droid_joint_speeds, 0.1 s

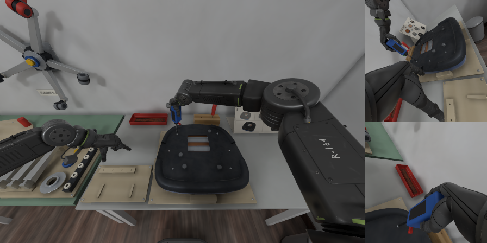R joints 103 11 -112 72 81 -43 44, 641 43 1047, 4 3 -100, 89 45 5, 36, tips 1 14 103, 19 60 105, 5 64 105, -11 67 102, -23 57 92. L joints 51 83 -56 123 98 -54 -25, 416 268 1010, 0 0 -100, -53 85 0, 60, tips 13 10 103, 13 -88 104, 5 -37 63, -9 -34 56, -18 -33 50. Torso joints 766. Base. Head 0 42. Camera 135 2 1443, 74 0 -67, 0 -100 0

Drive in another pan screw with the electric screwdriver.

[0.00, 0.00, 0.00, 0.00, 0.00, 0.00, 0.00, 0.74, 0.000, 0.000, 0.000, 0.000, 0.000, 0.000, 0.000, 0.000, 0.000, 0.000, 0.000, 0.000, 0.000, 0.000, 0.000, 0.00, 0.00, 0.00, 0.00, 0.00, 0.00, 0.00, 0.25, 0.000, 0.000, 0.000, 0.000, 0.000, 0.000, 0.000, 0.000, 0.000, 0.000, 0.000, 0.000, 0.000, 0.000, 0.000, 0.000, 0.000, 0.000, 0.00, 0.00, 0.00]
